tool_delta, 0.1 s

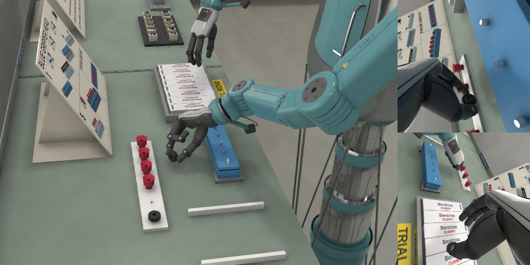R 32 674 1442, 0 100 0, -53 0 -85, 46, tips 15 16 124, 21 77 125, 4 77 125. L -35 766 1097, -50 70 -51, 71 0 -70, 12, tips 15 -26 125, 15 -63 126, 6 -44 65. Base. Camera 805, 2 54 84, 100 -3 0

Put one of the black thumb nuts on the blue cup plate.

R500500500500500500501t500500500i500500499m500500500 L510500510500500500488t500493499i501507498m500500500
